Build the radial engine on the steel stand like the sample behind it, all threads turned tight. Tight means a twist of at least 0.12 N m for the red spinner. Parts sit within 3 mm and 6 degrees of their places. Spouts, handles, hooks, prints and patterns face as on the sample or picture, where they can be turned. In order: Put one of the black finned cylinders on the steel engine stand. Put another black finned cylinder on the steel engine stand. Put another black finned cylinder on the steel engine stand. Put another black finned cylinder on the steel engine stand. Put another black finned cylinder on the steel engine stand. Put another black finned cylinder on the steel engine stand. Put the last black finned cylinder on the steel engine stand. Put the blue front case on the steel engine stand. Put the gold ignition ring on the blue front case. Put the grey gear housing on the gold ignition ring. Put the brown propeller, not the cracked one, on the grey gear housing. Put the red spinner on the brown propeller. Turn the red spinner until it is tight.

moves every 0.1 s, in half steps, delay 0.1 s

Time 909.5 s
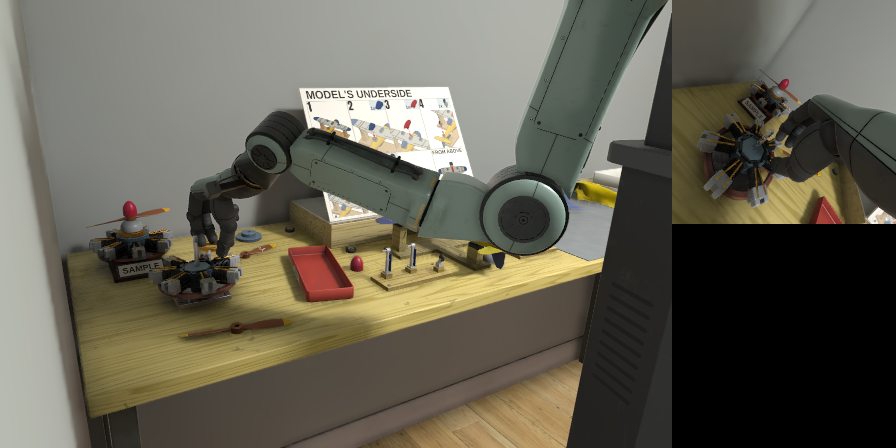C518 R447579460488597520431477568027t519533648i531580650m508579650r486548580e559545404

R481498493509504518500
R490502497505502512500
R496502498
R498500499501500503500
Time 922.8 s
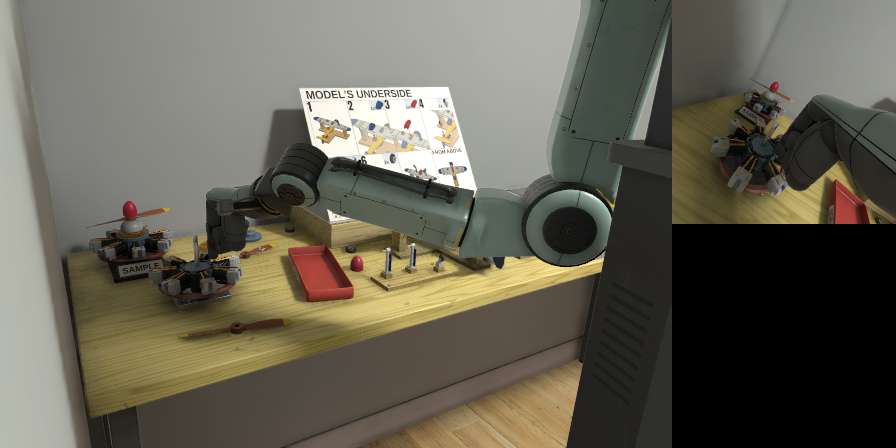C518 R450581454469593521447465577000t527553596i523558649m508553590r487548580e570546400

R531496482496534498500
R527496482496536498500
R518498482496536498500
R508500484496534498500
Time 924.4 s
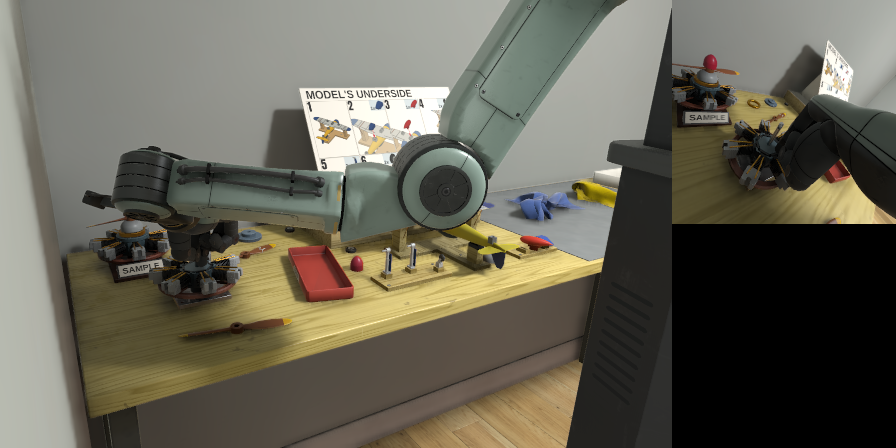C518 R445581445494594534530469590000t527553596i523558649m508553590r487548580e529534398

hold
hold
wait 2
R498504499499500502500
hold
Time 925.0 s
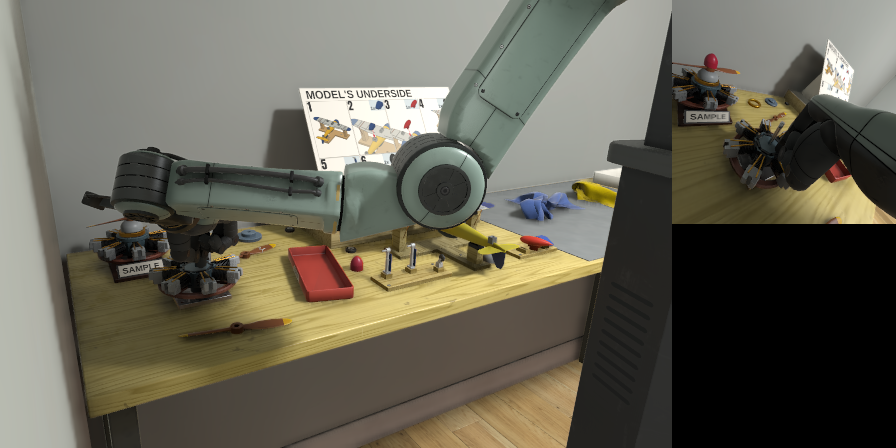C518 R445582445494594534530469590000t527553596i523558649m508553590r487548580e529534398

R499504502
R500506500
R500508500
R500510500i500499500
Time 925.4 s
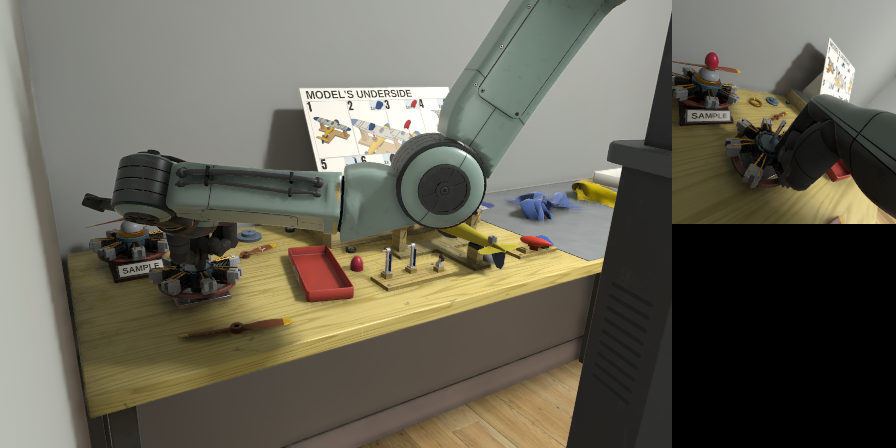C518 R445583445494594534530470590000t527553596i523558649m508553590r487548580e529534398

R502514501
R502518501i500499500
R502522501
R500526500
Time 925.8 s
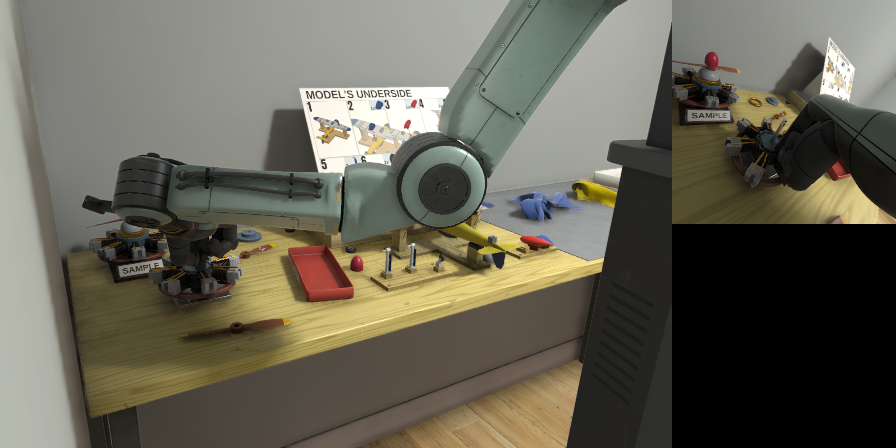C518 R445583445493594534531469590000t527553596i523558649m508553590r487548580e529534398

R502530501
R502534501
R501538503i500497499
R503542504
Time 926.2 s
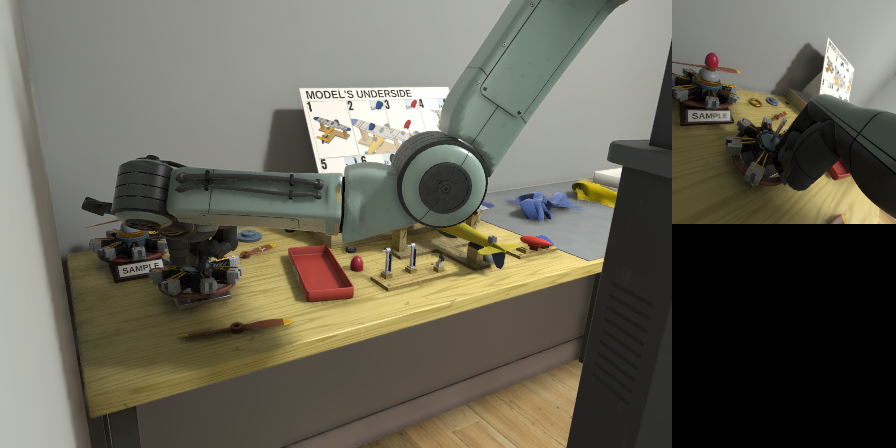C518 R444583445492593535531469590000t527553596i523560650m508553590r487548580e528534398

R503542504i501496499
R503544504
R494506504500500500500
R494504504
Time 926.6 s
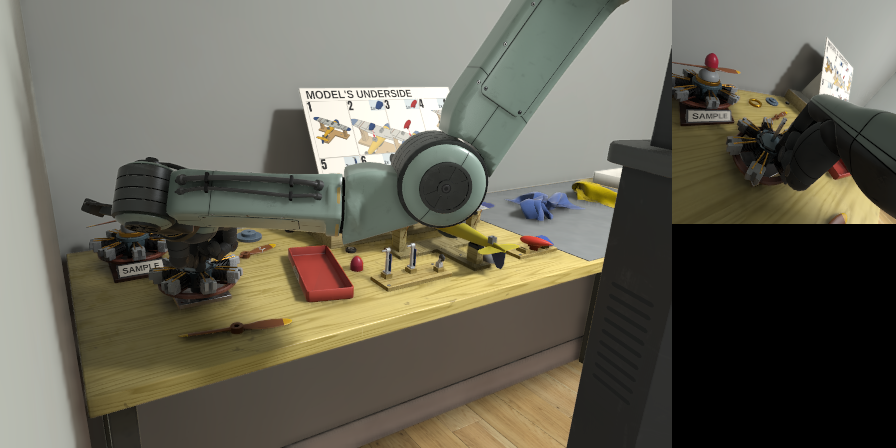C518 R444584445492593536531468589000t527553596i523559649m508553590r487548580e528534397

Ri500496499
hold
hold
hold
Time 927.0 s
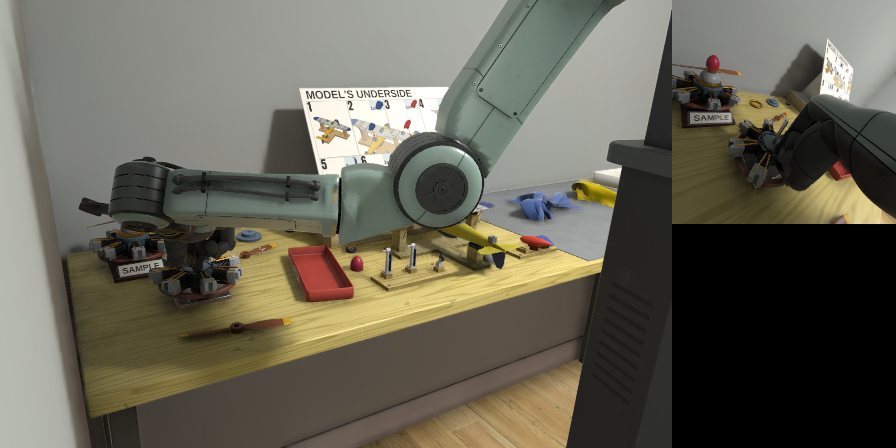C518 R443583445492593536532468589000t527553596i523557649m508553590r487548580e528534397

R500506500
R498500499502498501500
R496492500504496502500
R503490504502488501500
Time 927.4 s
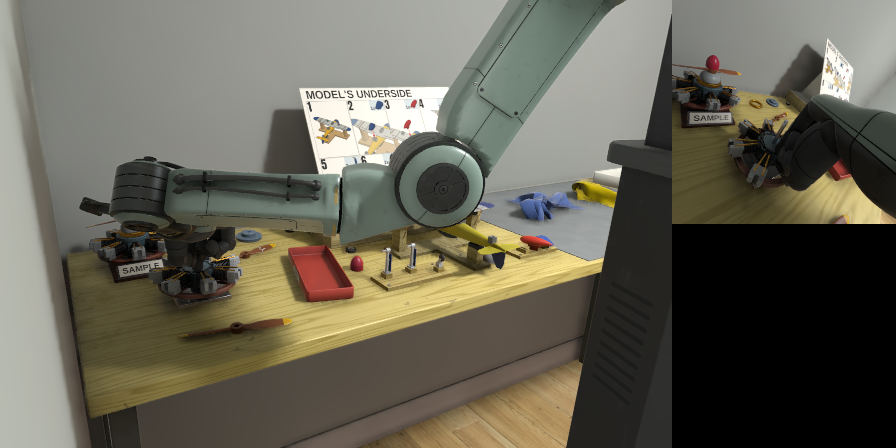C518 R443583445492593536531468589000t527553596i523556648m508553590r487548580e529534397

R516492508499478497500i500501500
R526496511497470496500
R526496511496466496500i500503501
R525496513496464496500
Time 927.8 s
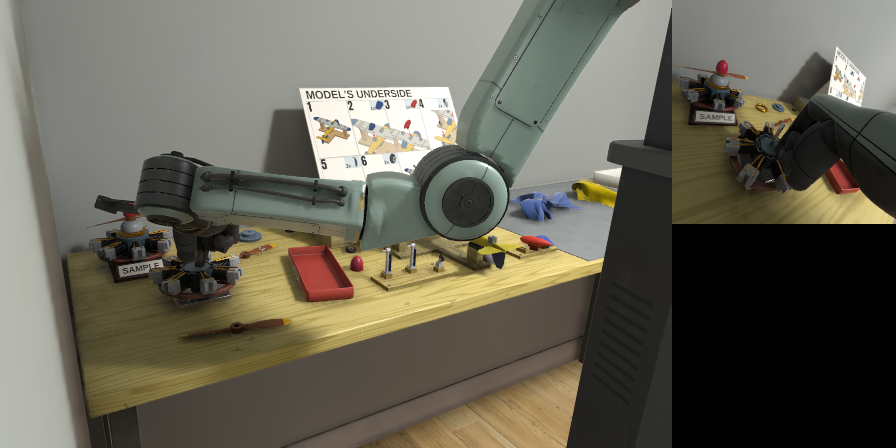C518 R446582446487593534517468593000t527553596i524555648m508553590r487548580e538539398

R524498514496464496500
R524500514497464496500i500499500
R521498515499464497500
R519498516498464499500i499500500
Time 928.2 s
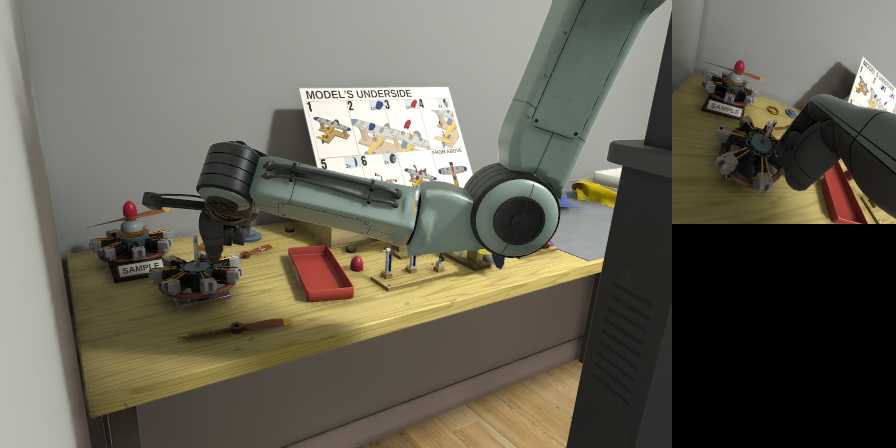C518 R450581449483595528492471595000t527553596i524558649m508553590r487548580e554544400

R515498514498464499500
R511500514498462499500
R506500514500462500500
R502500514499464502500
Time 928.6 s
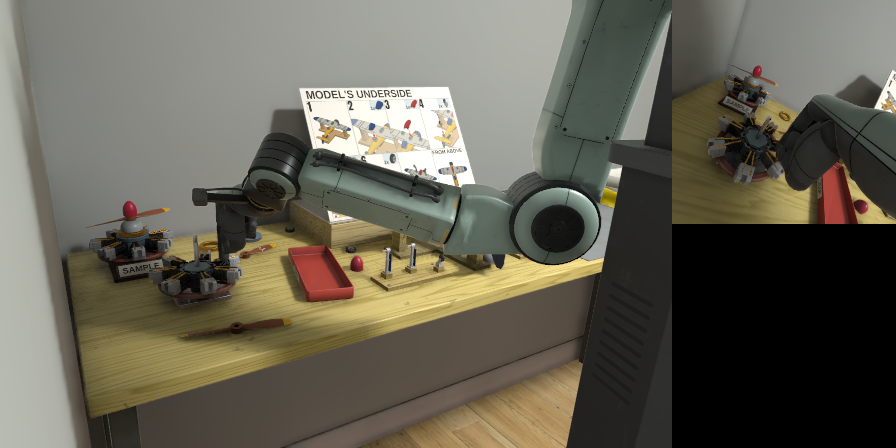C518 R454581452478595520462473588000t527553596i523558649m508553590r487548580e566546400

R496502513499464502500
R491502513499462502500
R487502512501464503500
R484500510501464503500
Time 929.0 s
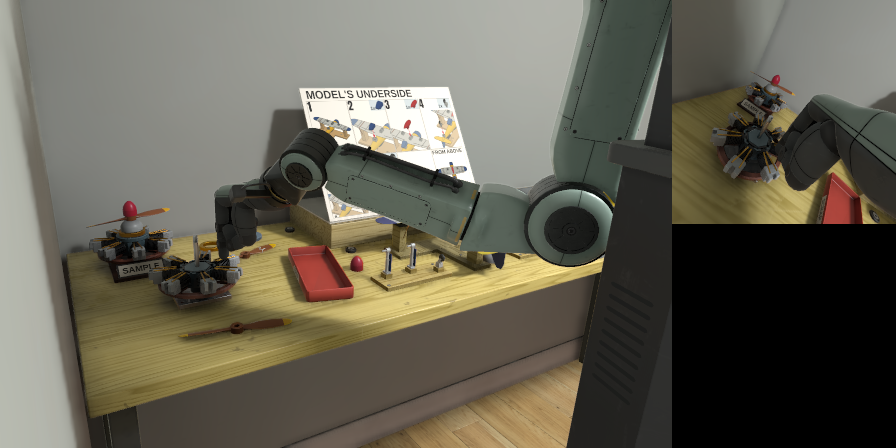C518 R453581454473595513441473576000t527553596i523558649m508553590r487548580e571546401

R482502509501462503500
R479502510503462504500
R475500510502464505500
R476502508502464505500
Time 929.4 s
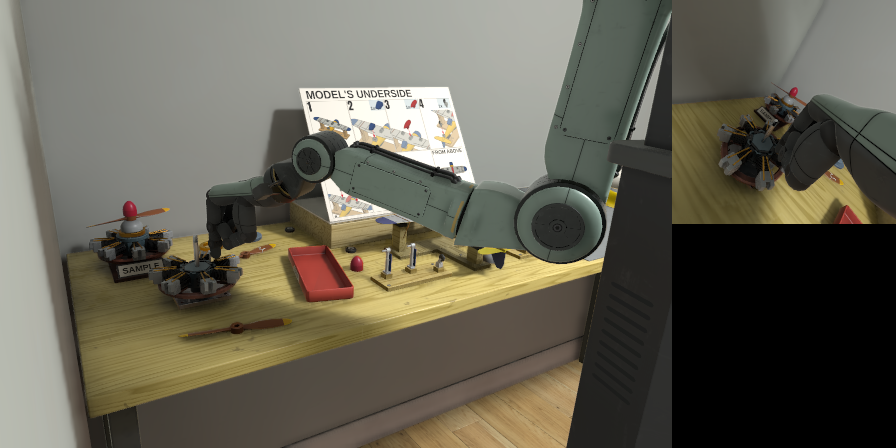C518 R449581456469595505422471556000t527553596i523558649m508553590r487548580e569546403

R477502506504464506500
R478502504504470506500
R482502504502476505500
R487506503501482503500
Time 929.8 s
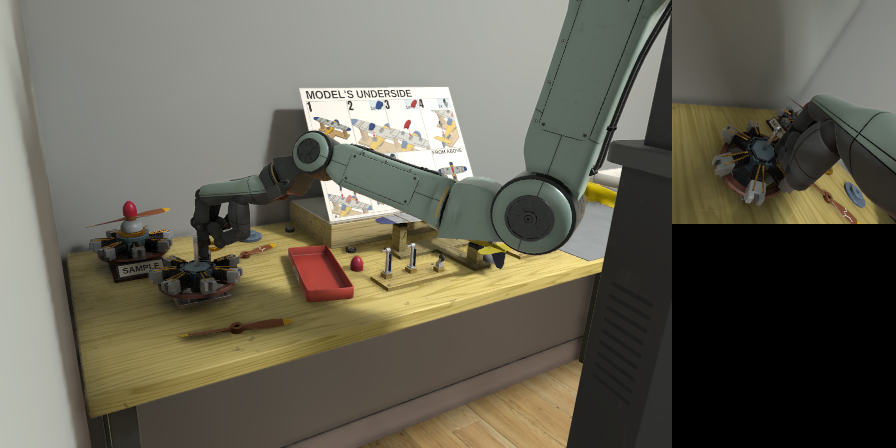C518 R443581458464593498411466531000t527553596i523558649m508553590r487548580e564545407

R492508503501490503500
hold
hold
hold
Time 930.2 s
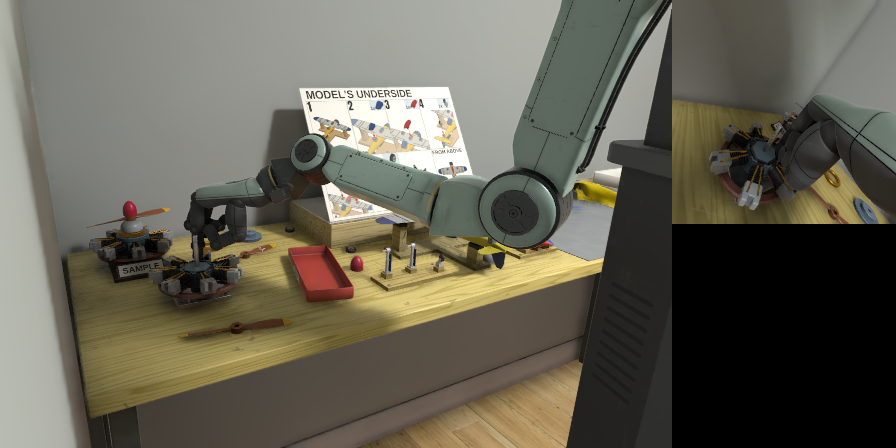C518 R441583458462593496409464522000t527553596i523558649m508553590r487548580e561545410

hold
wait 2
R503500499501500498500
R504500500502500496500
R504500500502500496500
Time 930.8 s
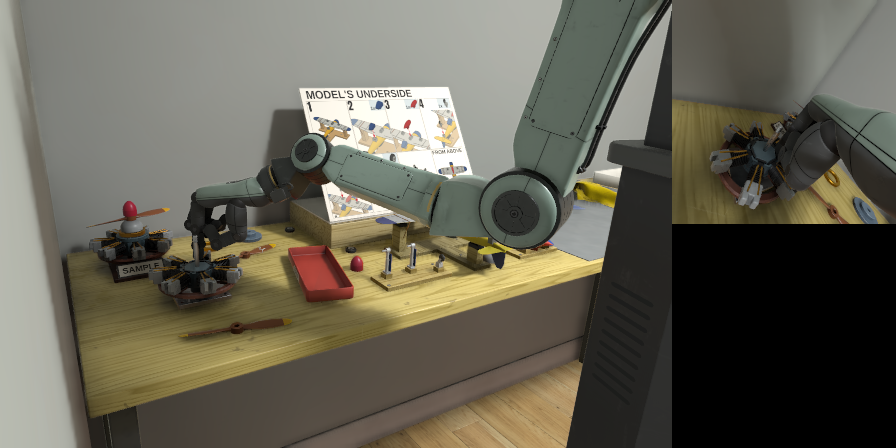C518 R441582458463593496409465522000t527553596i523558649m508553590r487548580e562545409

R504500500502500496500
R503502499
R500506500
R500510500
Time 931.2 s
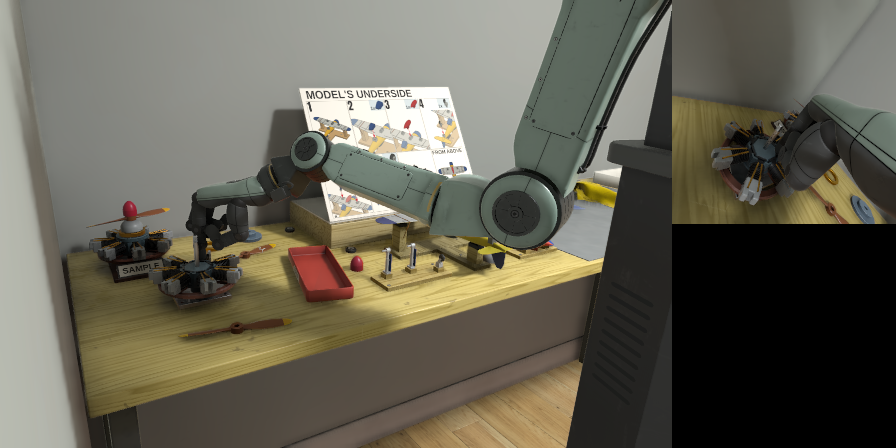C518 R442583458465594497408466522000t527553596i523558649m508553590r487548580e562545409

R500510500
R500514500
R500520500
R500524500
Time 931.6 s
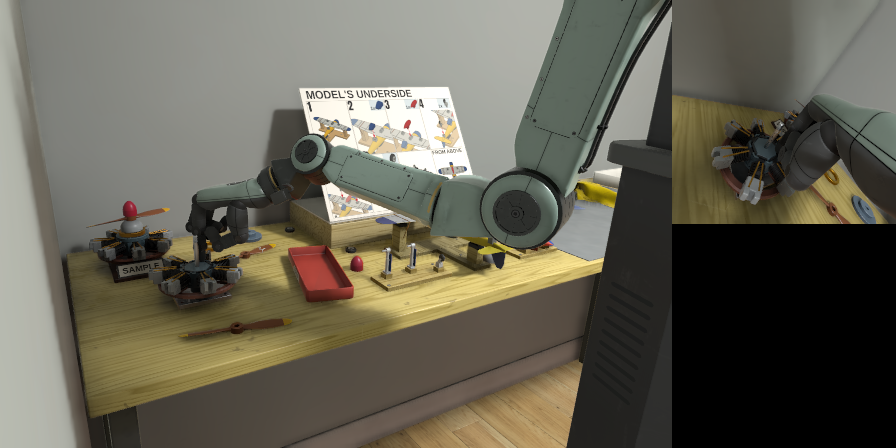C518 R442583458464593497409466522000t527553596i523557649m508553590r487548580e562545409

R502528501
R502532501
R500534500
Ri500501500
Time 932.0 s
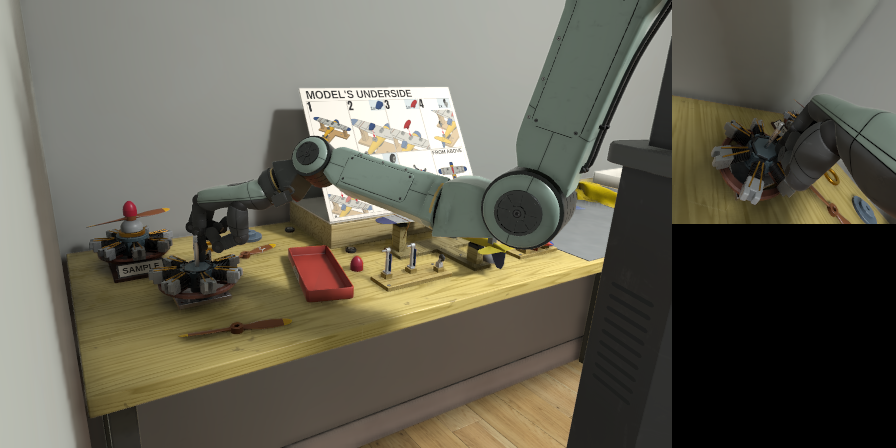C518 R442584458463593497409464522000t527553596i523557649m508553590r487548580e562545409

R500536500
hold
R503534499i499503501
Ri500502501
R500532500i499503501
R500518500498500499500
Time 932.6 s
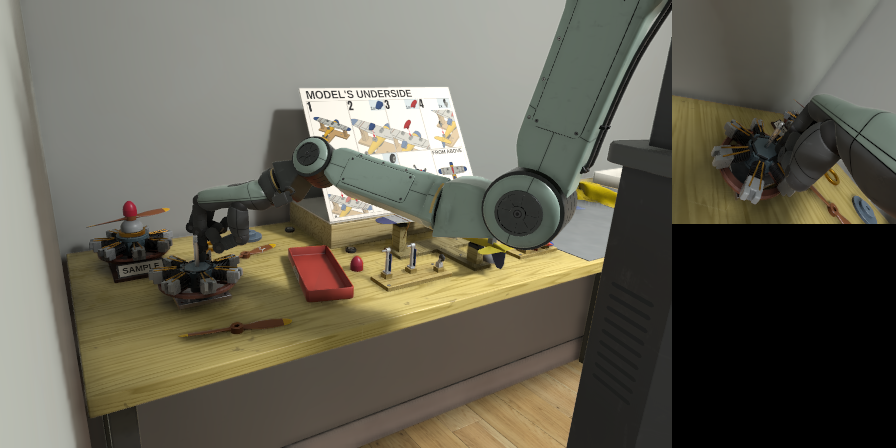C518 R442584458463593497409464522000t527552597i523557649m508553590r487548580e562545409

R500504500496500503500
R499494502496500503500
R500482504499500502500
R504468520502504501500i500501500
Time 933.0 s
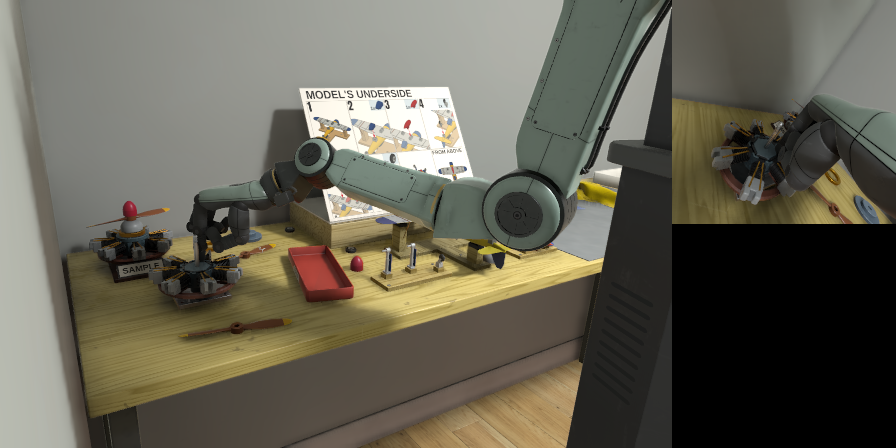C518 R442583458461592496410463523000t527553596i523558649m508553590r487548580e563545409

R505462538502510501500i500499500
R509470563502512501500
R511482577502512501500
R510492574502512501500
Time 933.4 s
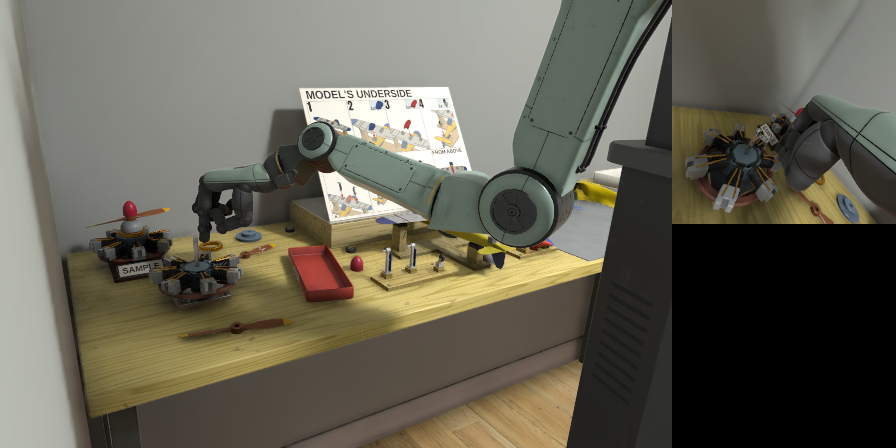C518 R443576467460592499412462527000t527553596i523558649m508553590r487548580e561545411

R509500558502512501500
R506506537500508500500
R503506521500504500500
R500506509
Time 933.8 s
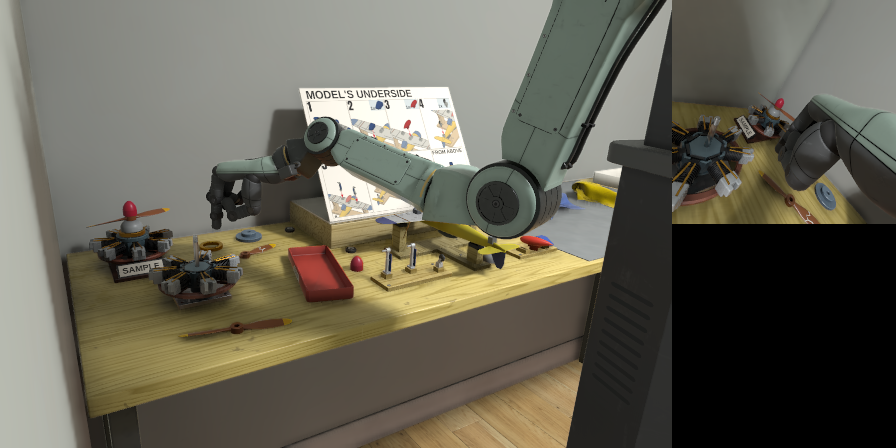C518 R445576480459591502414461534000t527553596i523558649m508553590r487548580e559544415

R501502503502502501500
hold
hold
hold
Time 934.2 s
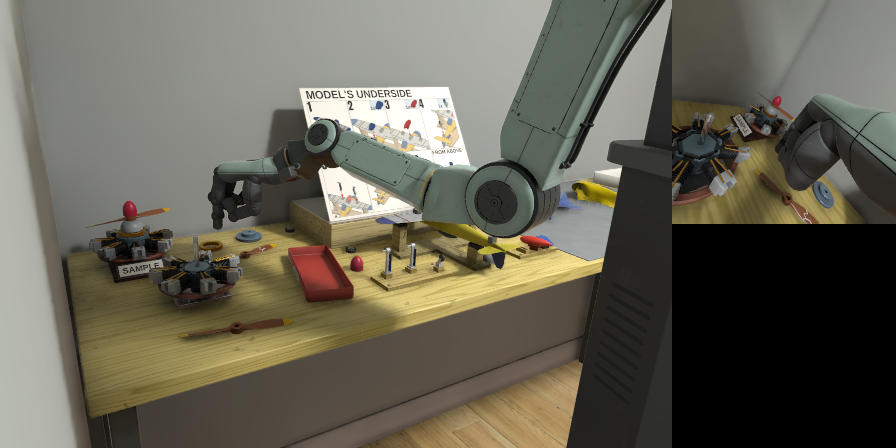C518 R445576481459591503415461535000t527553596i523558649m508553590r487548580e559543416

Rt500500510i499510503
Rt498492533i497532505
Rt495465549i497549503
Rt493438538i498548498
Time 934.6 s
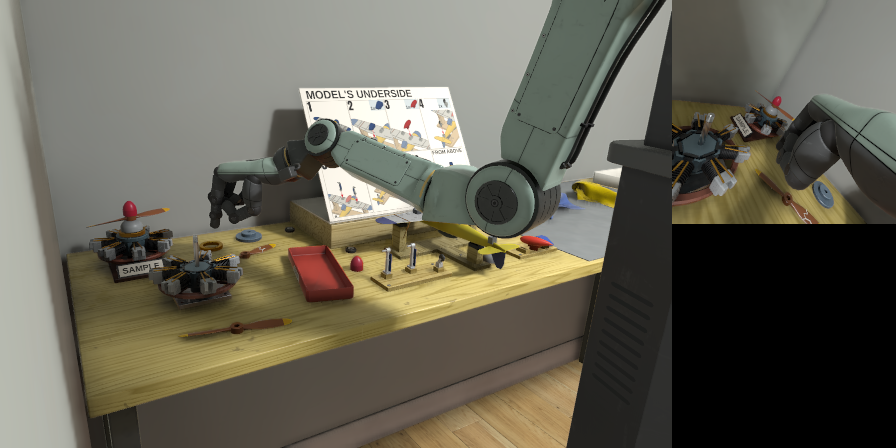C518 R445576481459591503415461535000t527552610i522570652m508553590r487548580e559543416

Rt495445516i499538494
Rt498470501
Rt499489498
hold
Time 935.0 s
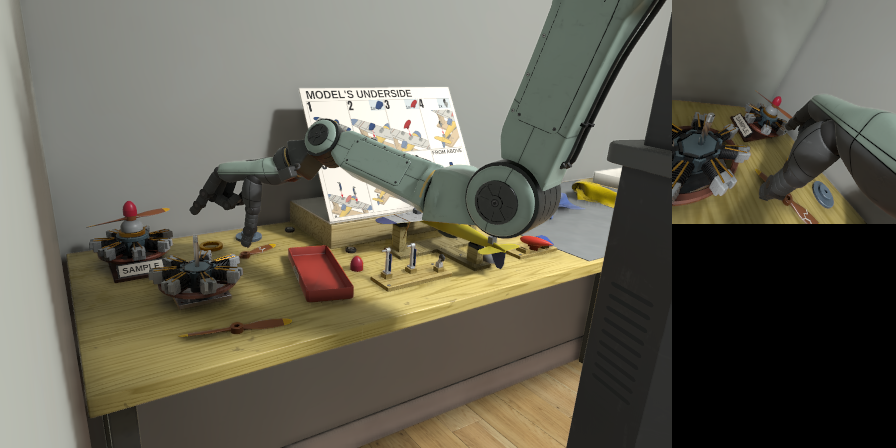C518 R445576481459591503415461535072t520493649i520616651m508553590r487548580e559544416

hold
R500498504501502498500t500502501i500500499
R501494512502502496500t500505501i500497500
R502492519504504496500t500509501i500494500
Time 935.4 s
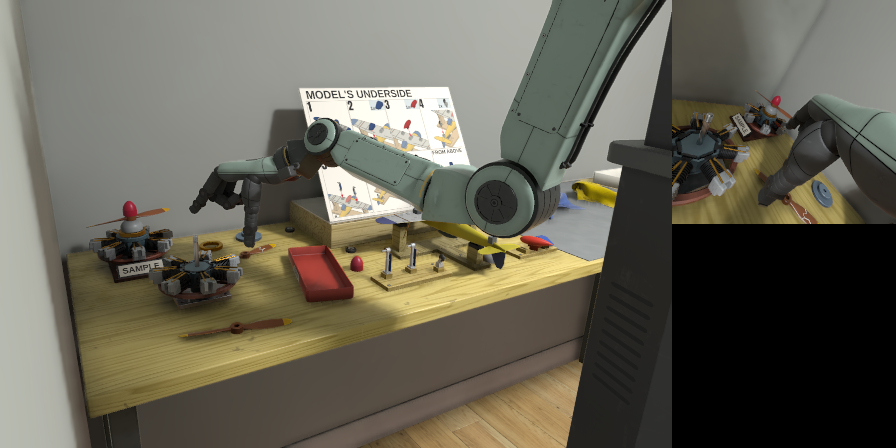C518 R445576482460592504415461535077t519488648i520617651m508553590r487548580e559543416

R502492528508508493500t500510501i500494499
R504494545511512492500t500509500i500498498
R506496559512514495500t500506499
R510504570509516496500t500505499i500498499
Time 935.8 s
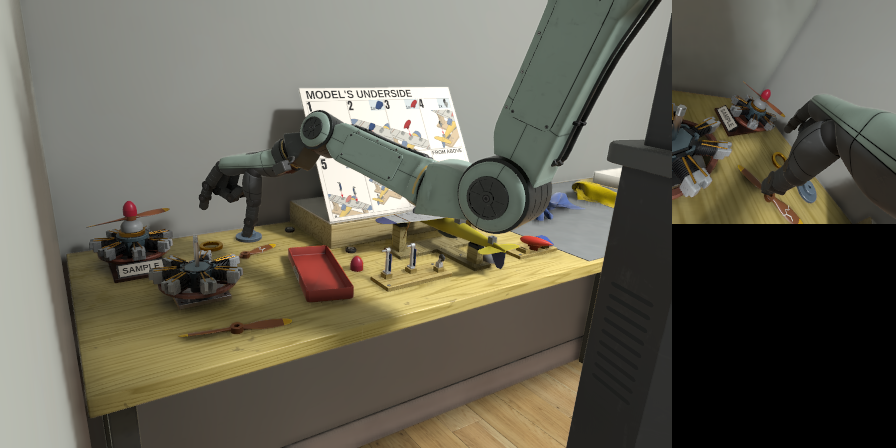C518 R446575490465593512416463539061t520501650i520609651m508553590r487548580e557543418

R511510577505514494500t500507500i500493500
R509516581501512494500t500508499i500490495
R508522578497514492500t500509494i500489489
R506528568491512487500t500510488i501491485
